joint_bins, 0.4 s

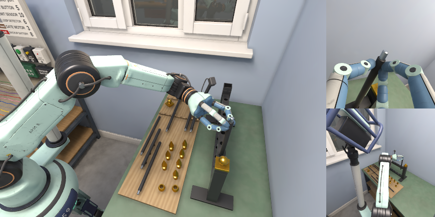R joints -47 45 74 -94 84 -142, 615 300 377, 81 -59 -6, -59 -80 -9, 8, tips 0 -19 146, 9 6 143, -1 6 144. Torso joints 304. Base. Camera 570 -106 787, -27 69 -67, 95 32 -5

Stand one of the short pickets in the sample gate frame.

130 150 131 125 129 154 13 128 128 128 128 128 128 128 128 128 128 128 128 128
